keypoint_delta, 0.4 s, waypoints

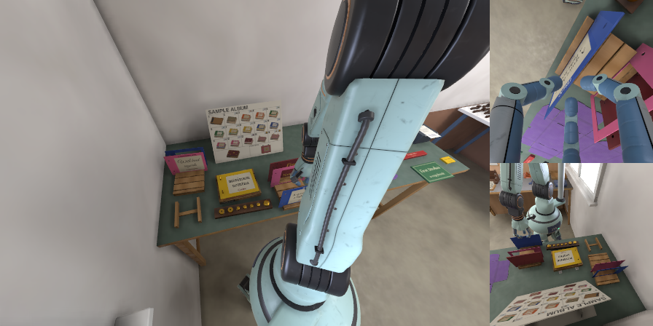R 246 569 372, 13 99 -6, -24 9 97, 26, tips 0 -21 146, 19 11 146, -18 10 146. Base. Head -43 50. Camera 731, 0 76 65, 100 0 0

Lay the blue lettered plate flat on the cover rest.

R501515499499499497497500505t500500500i501501500m499501500 B500500500 E501500
